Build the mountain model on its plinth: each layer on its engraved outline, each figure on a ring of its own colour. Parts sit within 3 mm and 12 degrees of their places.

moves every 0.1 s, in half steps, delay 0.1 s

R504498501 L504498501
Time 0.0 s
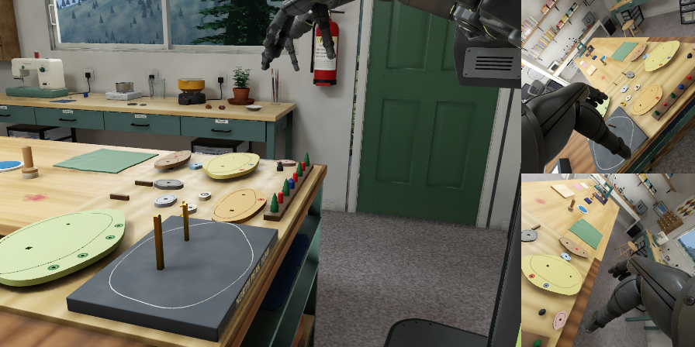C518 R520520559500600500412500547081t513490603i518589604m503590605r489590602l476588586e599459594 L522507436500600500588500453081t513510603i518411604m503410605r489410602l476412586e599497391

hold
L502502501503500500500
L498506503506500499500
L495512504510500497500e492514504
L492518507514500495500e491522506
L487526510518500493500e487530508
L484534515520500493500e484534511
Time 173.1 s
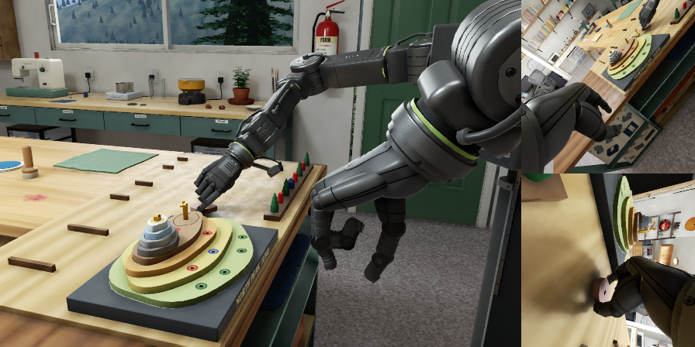C518 R475587465442581514472497404023t512514605i512563606m505537559r491534553l482533548e540523541 L523549334500600500587500450014t512479604i513442606m506463562r492466555l482467550e616511315

R506484499476510462500e490460493
R506486499476510462500e490458490 Le496498502
R506486499476510462500
R504488498476510462500
R503488500476512462500
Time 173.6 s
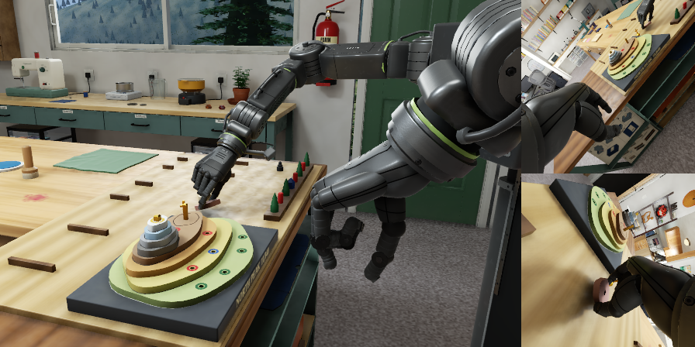C518 R477584464467594502464490407023t512514605i512563606m505537559r491534553l482533548e538515541 L523549334500600500587500450014t512479604i513442606m506463562r492466555l482467550e616511315

R503488500476512462500
R506490499476510462500
R508492499476510462500
R508492499476510462500
R506494499474510461500
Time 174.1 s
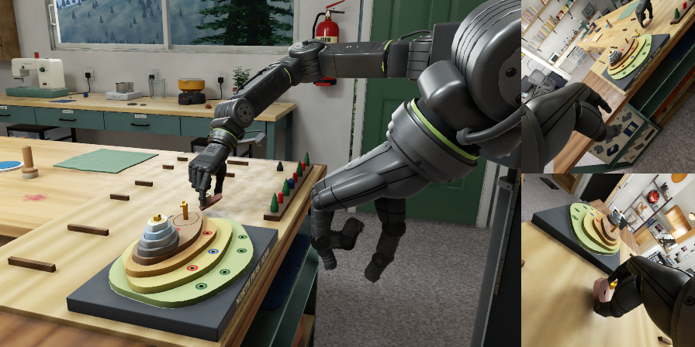C518 R479582463494599487453486413023t512514605i512563606m505537559r491534553l482533548e538515540 L523549334500600500587500450014t512479604i513442606m506463562r492466555l482467550e616511315

R506496499474510461500
R506496499474510461500
R507496500475510464500
R507498500475510464500
R508500499476510462500
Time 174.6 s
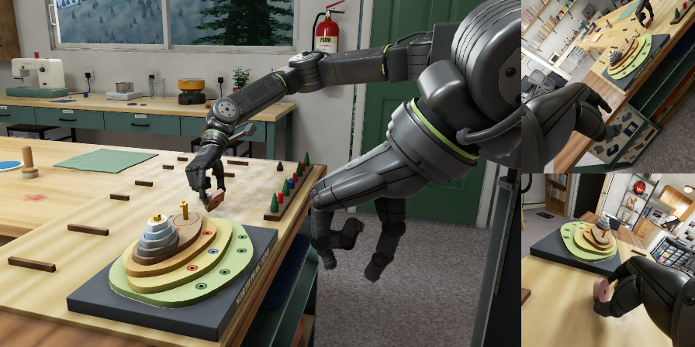C518 R480581462521593469442486420023t512514605i512563606m505537559r491534553l482533548e538522540 L523549334500600500587500450014t512479604i513442606m506463562r492466555l482467550e616511315

R507502498476510462500
R507502498476510462500
R506504499477510463500
R507504500477510463500e501538488
R508506499476510462500
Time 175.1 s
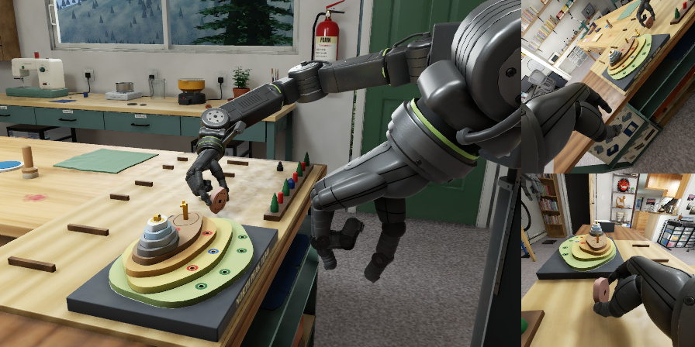C518 R482581461542576451433490427023t512514605i512563606m505537559r491534553l482533548e538528538 L523549334500600500587500450014t512479604i513442606m506463562r492466555l482467550e616511315

R508506499476510465500e505550486
R507506500478510466500
R507508500480508470500e509546484
R507506500483506475500e511544486
R506506499487506480500
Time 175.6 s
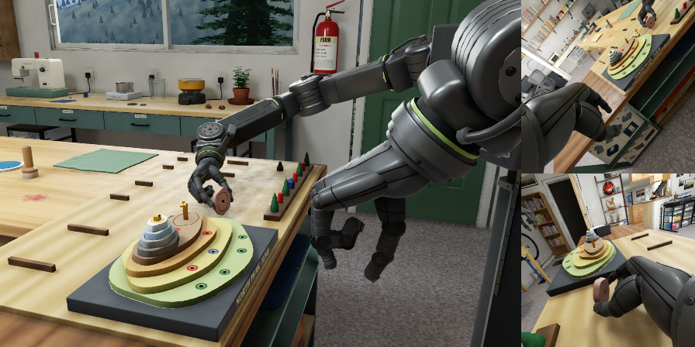C518 R484582460555554437426497433023t512514605i512563606m505537559r491534553l482533548e539537535 L523549334500600500587500450014t512479604i513442606m506463562r492466555l482467550e616511315

R506504499491504486500
R504502501494502491500
hold
R502498501
hold
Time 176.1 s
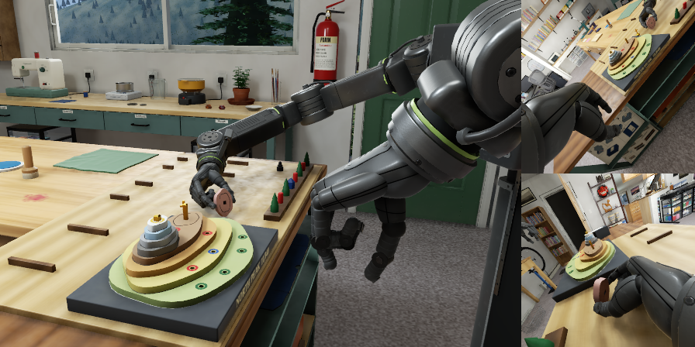C518 R485583460559544432424500435023t512514605i512563606m505537559r491534553l482533548e541542534 L523549334500600500587500450014t512479604i513442606m506463562r492466555l482467550e616511315

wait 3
R502504501
R500508503e503514492
R498510506e503518490
R494508511502500501500e501516488
R492506511503500502500e500510490
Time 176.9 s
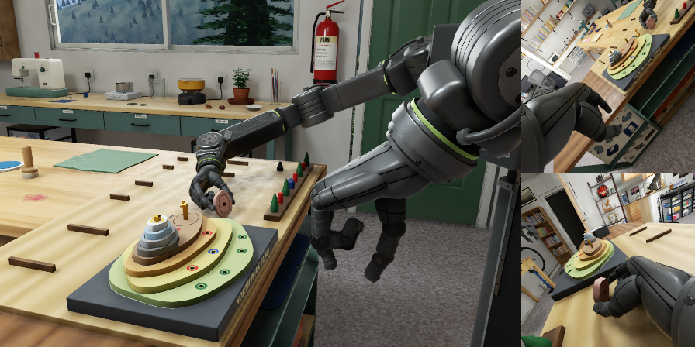C518 R484584460559544432424500435023t512514605i512563606m505537559r491534553l482533548e541544533 L523549334500600500587500450014t512479604i513442606m506463562r492466555l482467550e616511315

R492506511505500504500e502508491
R496506509506500505500
R497504508
R498502506504500505500
hold
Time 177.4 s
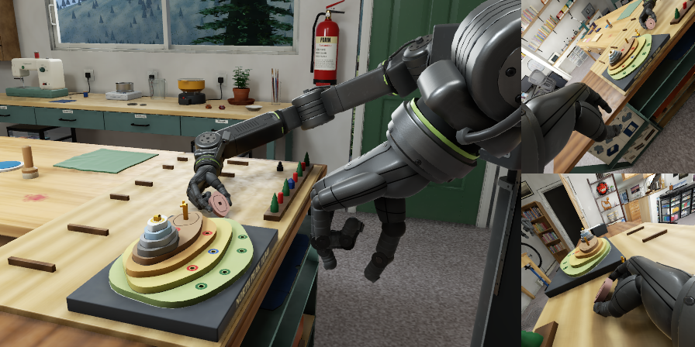C518 R483586462558548434424501434023t512514605i512563606m505537559r491534553l482533548e541545532 L523549334500600500587500450014t512479604i513442606m506463562r492466555l482467550e616511315

hold
hold
hold
R503498500505500504500
R503496500511500508500
R502496501520500517500
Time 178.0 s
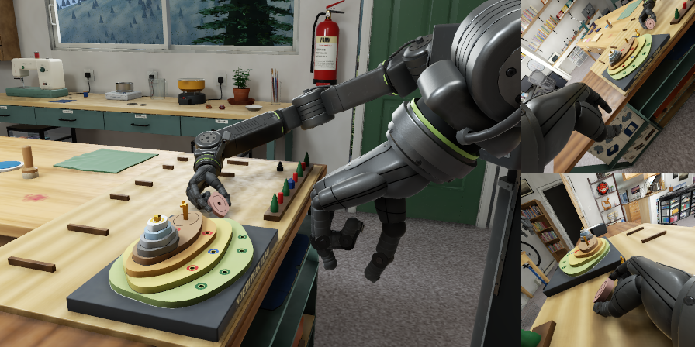C518 R482586463557550434424500435023t512514605i512563606m505537559r491534553l482533548e541545532 L523549334500600500587500450014t512479604i513442606m506463562r492466555l482467550e616511315

R502496501525500523500
R502498501530500527500
R502498501531500528500
R503498500531500528500
R503498500531500528500
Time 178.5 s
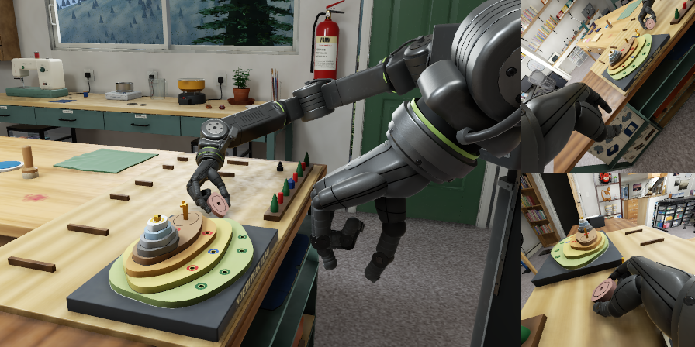C518 R482586463547569445424500435023t513514605i513563606m505537559r491534553l482533548e542540537 L523549334500600500587500450014t512479604i513442606m506463562r492466555l482467550e616511315

R503500500531500528500t500505499i500496499l500500499
R503500500534500528500i500496499
R503500500529500524500t500504500i500494500m500500503r500500503l500499502
Rt500503500i500496500
Ri500496500
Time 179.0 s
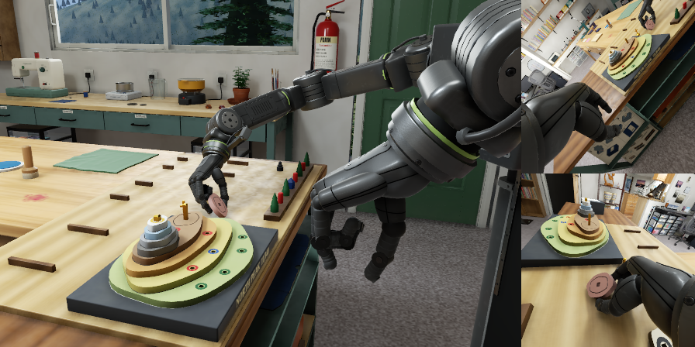C518 R482587463531588464424500435014t513520604i513556605m505536560r491534553l482533548e542533541 L523549334500600500587500450014t512479604i513442606m506463562r492466555l482467550e616511315

Rt500503500i500495500r500500501
Rt500503500
Rt500504500i501496500
Rt500504500i501495500
Rt500501500i500498500
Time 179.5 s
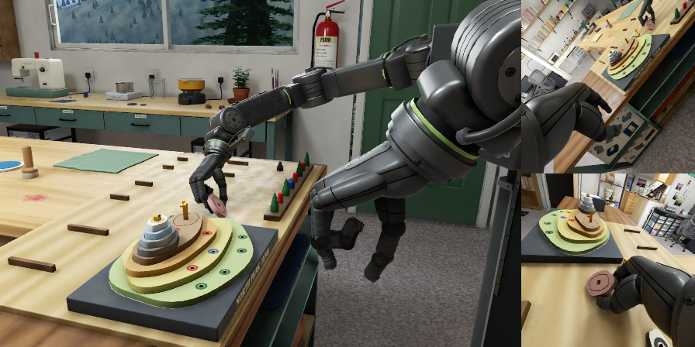C518 R482587463529590467424500435007t513524604i513550605m505536562r491534556l482532550e542532541 L523549334500600500587500450014t512479604i513442606m506463562r492466555l482467550e616511315

R500500503t500494500i499511500
R499504504t500487500i499518500
R498504506t500483500i499522500
R497504508t500483500i500518500
hold
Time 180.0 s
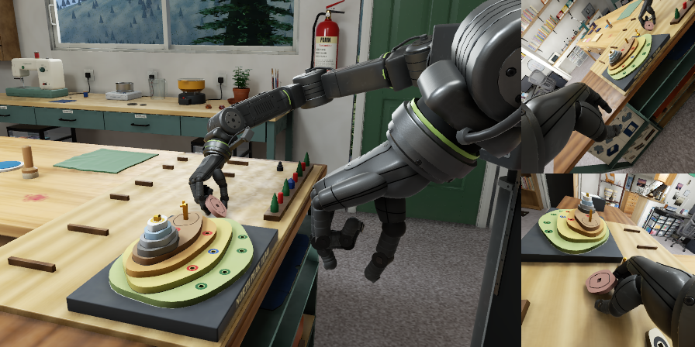C518 R481588464529590467424500435022t513515604i513564606m505537562r491534556l482532550e542533541 L523549334500600500587500450014t512479604i513442606m506463562r492466555l482467550e616511315

Rt500501500i500498500
R500500503t500499500i500500499
Rt500497500i500503500
Rt500495500
hold
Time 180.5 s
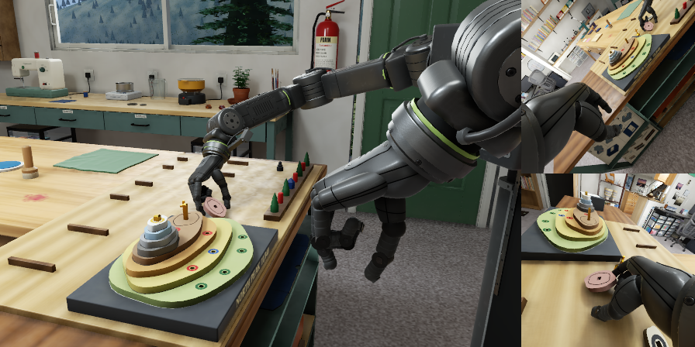C518 R481588465529590467424500435036t513506604i513572605m505537562r491534556l482532550e542533541 L523549334500600500587500450014t512479604i513442606m506463562r492466555l482467550e616511315

hold
hold
hold
R492498507
R486498512
R481498518
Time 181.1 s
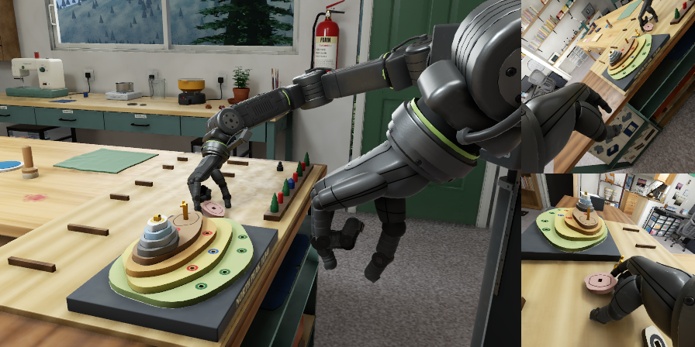C518 R480588465529590467424500435041t513503604i513576606m505537562r491534556l482532550e541533541 L523549334500600500587500450014t512479604i513442606m506463562r492466555l482467550e616511315

R481500518
hold
R495498506
hold
hold
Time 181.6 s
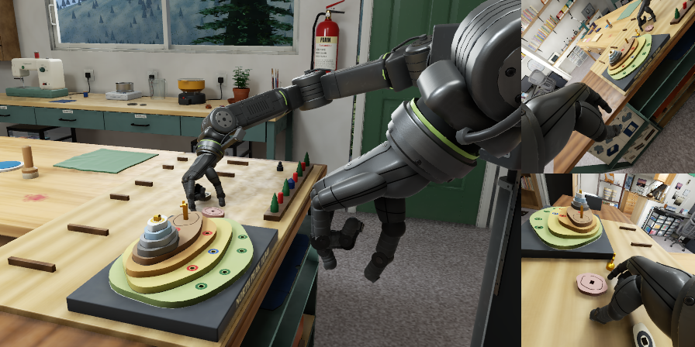C518 R477588468529590467424500435041t513503604i513576606m505537562r491534556l482532550e541534539 L523549334500600500587500450014t512479604i513442606m506463562r492466555l482467550e616511315

hold
R502474501
R502448501
R502426501
R503420500
R502428501
